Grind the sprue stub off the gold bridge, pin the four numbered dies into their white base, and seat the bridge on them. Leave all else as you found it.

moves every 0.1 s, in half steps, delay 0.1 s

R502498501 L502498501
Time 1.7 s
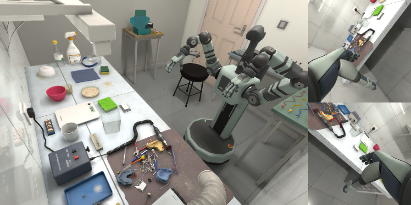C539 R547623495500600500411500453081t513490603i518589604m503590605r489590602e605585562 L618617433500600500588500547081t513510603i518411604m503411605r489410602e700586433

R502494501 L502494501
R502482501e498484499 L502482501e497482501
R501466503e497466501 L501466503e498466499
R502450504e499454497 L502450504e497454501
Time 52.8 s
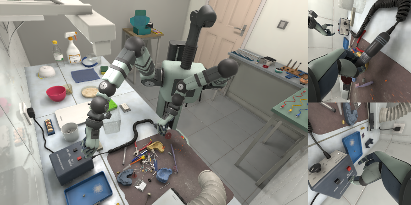C539 R444650350438578489547526416029t513511604i513569606m505537559r492534553e487566429 L532669395520590462589500546000t513464602i519453603m505457603r492464547e594577423

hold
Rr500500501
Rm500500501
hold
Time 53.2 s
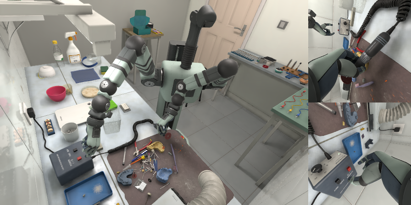C539 R445649351438578489547526416030t513510604i513569606m505537562r492534555e487565430 L532669395520590462589500546000t513464602i519453603m505457603r492464547e594577423

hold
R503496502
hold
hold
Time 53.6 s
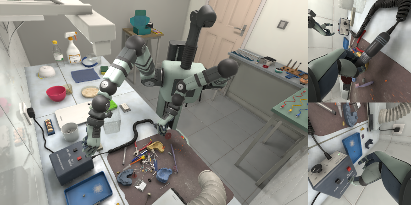C539 R445649351438578489547526416030t513510604i513569606m505537562r492534555e487565430 L532669395520590462589500546000t513464602i519453603m505457603r492464547e594577423

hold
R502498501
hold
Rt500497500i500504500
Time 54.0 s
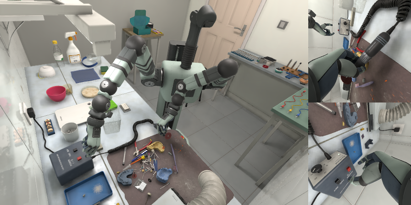C539 R445649351438578489547526416030t513510604i513569606m505537562r492534555e487565430 L532669395520590462589500546000t513464602i519453603m505457603r492464547e594577423

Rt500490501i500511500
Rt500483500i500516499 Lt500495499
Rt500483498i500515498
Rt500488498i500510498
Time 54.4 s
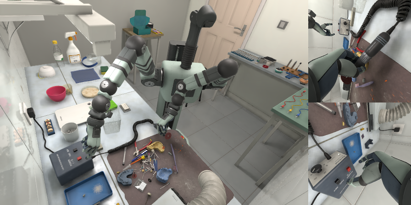C539 R445649351438578489547526416044t513501605i513579606m505537562r492534555e487565430 L532669395520590462589500546000t513464603i519453603m505457603r492464547e594577423

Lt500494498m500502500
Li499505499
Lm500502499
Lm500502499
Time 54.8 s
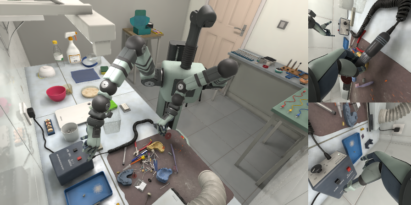C539 R445649351438578489547526416061t513489603i513589604m505537562r492534555e487565430 L532669395520590462589500546000t513464603i519453603m505457603r492464547e594577423

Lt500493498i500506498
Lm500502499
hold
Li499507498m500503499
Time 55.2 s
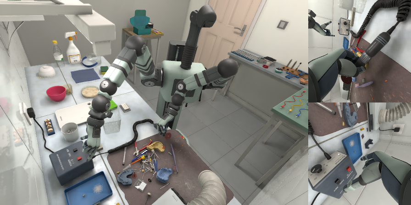C539 R445649351438578489547526416061t513489603i513589604m505537562r492534555e487565430 L532669395520590462589500546000t513464603i520453604m505457603r492464547e594577423

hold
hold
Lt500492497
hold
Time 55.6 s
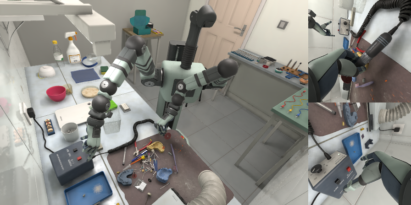C539 R445649351438578489547526416061t513489603i513589604m505537562r492534555e487565430 L532669395520590462589500546000t513465604i520454604m505458603r492464547e594577423

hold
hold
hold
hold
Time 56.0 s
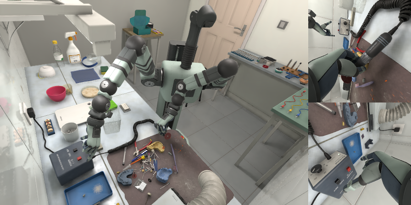C539 R445649351438578489547526416061t513489603i513589604m505537562r492534555e487565430 L532669395520590462589500546000t513465603i520454604m505458603r492464547e594577423

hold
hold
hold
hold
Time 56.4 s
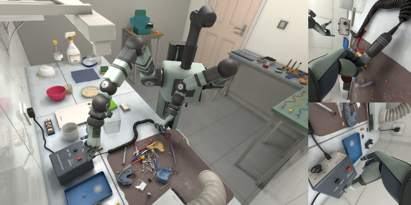C539 R445649351438578489547526416061t513489603i513589604m505537562r492534555e487565430 L532669395520590462589500546000t513465603i520454604m505458603r492464547e594577423

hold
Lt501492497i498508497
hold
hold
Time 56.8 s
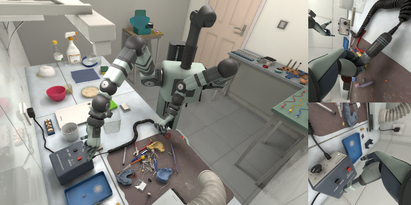C539 R445649351438578489547526416061t513489603i513589604m505537562r492534555e487565430 L532669395520590462589500546000t513465603i520454604m505458603r492464547e594577423

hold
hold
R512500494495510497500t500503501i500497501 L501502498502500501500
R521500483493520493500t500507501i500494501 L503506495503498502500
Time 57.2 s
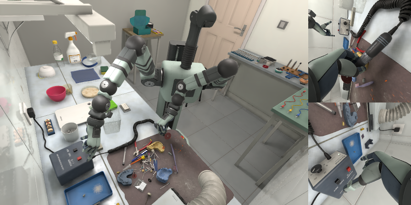C539 R445649351438578489547526416061t513489603i513589604m505537562r492534555e487565430 L532669395520590462589500546000t513465603i520454604m505458603r492464547e594577423

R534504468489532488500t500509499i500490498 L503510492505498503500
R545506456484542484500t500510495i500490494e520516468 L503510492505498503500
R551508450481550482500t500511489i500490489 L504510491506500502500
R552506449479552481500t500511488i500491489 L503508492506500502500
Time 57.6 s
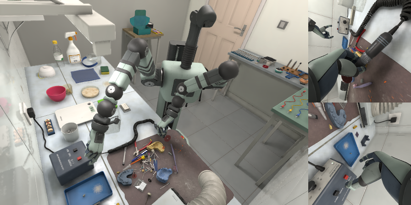C539 R451650344443582496530516406046t513499603i513578603m505537562r492534555e491567426 L532671393519592465588500547000t513465603i520454604m505458603r492464547e595579421

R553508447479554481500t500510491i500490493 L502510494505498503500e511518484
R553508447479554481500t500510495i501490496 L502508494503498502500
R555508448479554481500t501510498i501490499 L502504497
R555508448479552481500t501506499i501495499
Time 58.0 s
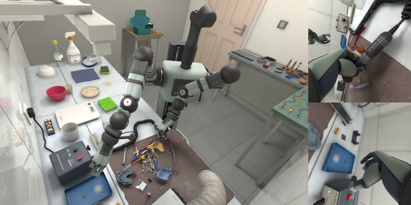C539 R462653333455589503493500400027t513512591i513566592m505537562r492534555e498573417 L532674392518593469588499548000t513465603i520455604m505458603r492464547e597582418

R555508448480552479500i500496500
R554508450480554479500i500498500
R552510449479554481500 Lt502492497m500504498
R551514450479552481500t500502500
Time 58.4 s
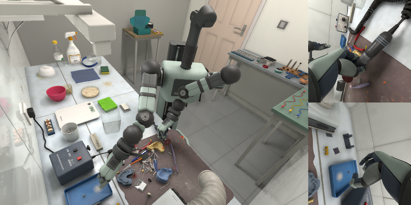C539 R473655322470595505455491411017t514518590i514559591m505537562r492534555e506584408 L533674391518593469588499548000t513465603i520455604m505458603r492464547e597582418

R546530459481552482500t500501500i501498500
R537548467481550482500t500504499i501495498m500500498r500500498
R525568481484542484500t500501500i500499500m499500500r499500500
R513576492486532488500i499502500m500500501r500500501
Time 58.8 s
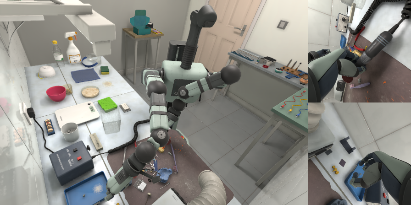C539 R483662312484599500424488436014t514520590i515557591m505537562r492534555e515604399 L533674391518593469588499548000t513465603i520455604m506459603r492464547e597582418

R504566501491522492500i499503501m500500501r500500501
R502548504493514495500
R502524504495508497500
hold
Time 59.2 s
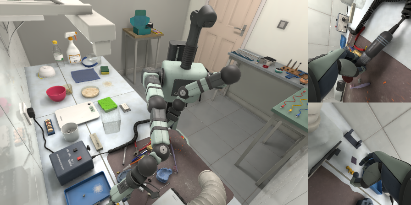C539 R485675311491599496413490451014t514521590i514558591m505537563r492534556e516621396 L532674391518593469588499548000t514465603i520455604m506459603r492464547e597582418

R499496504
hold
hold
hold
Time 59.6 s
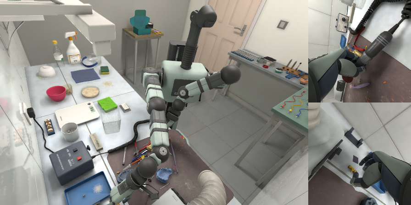C539 R485677310491599495412490453015t514520590i514558591m505537562r492534556e516622396 L533674391518593469588499548000t514465603i520455604m506459603r492464547e597582418

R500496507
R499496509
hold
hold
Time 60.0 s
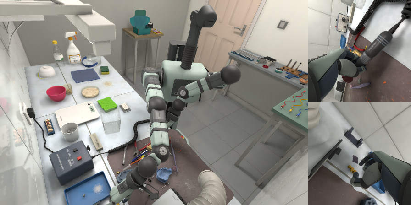C539 R484676311491599495413490453015t514520590i514558591m505537562r492534556e516621396 L533674391518593469588499548000t514465603i520455604m506459603r492464547e597582418

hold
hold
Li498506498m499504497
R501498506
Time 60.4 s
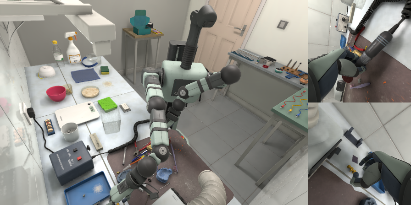C539 R484676311491599495413490453015t514520590i514558591m505537562r492534556e516621396 L533674391518593469588499548000t514465603i520455604m506459603r492464547e597582418

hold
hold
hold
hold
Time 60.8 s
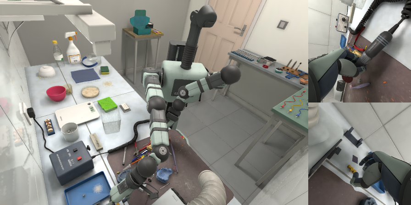C539 R484677311491599495413490452015t514520590i514558591m505537562r492534556e516621396 L533674391518593469588499548000t513465603i519455604m505459602r492464547e597582418

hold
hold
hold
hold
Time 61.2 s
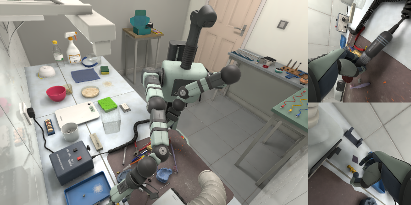C539 R484677311491599495413490453015t514520590i514558591m505537562r492534556e516621396 L533674391518593469588499548000t513465603i519455604m505459602r492464547e597582418

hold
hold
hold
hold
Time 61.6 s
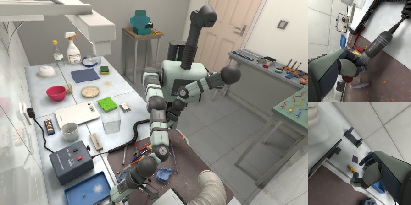C539 R484677311491599495413490453015t514520590i514558591m505537562r492534556e516621396 L533674391518593469588499548000t513465603i519455604m505459602r492464547e597582418

hold
hold
Lt500492497
hold
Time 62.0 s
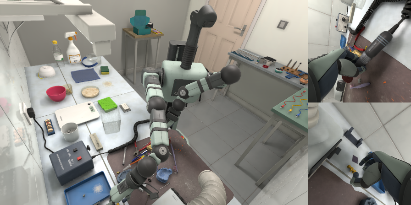C539 R484677311491599495413490453015t514520590i514558591m505537562r492534556e516621396 L533674391518593469588499548000t513465603i519455604m505459602r492464547e597582418

hold
hold
hold
hold
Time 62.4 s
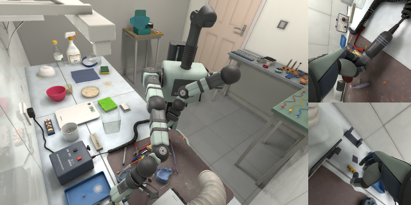C539 R484677311491599495413490453015t514520590i514558591m505537562r492534556e516621396 L533674391518593469588499548000t513465603i519455604m505459602r492464547e597582418

hold
hold
hold
hold
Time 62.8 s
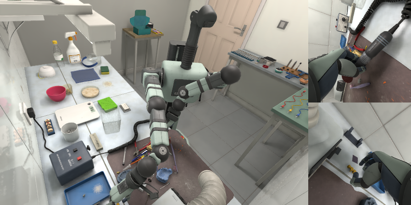C539 R484677311491599495413490453015t514520590i514558591m505537562r492534556e516621396 L533674391518593469588499548000t513465603i519455604m505459602r492464547e597582418

hold
hold
hold
hold
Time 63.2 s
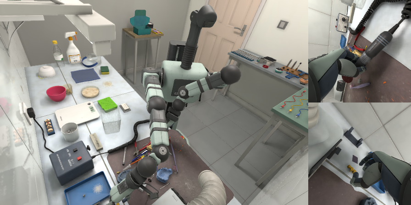C539 R484677311491599495413490453015t514520590i514558591m505537562r492534556e516621396 L533674391518593469588499548000t513465603i519455604m505459602r492464547e597582418

hold
hold
hold
hold
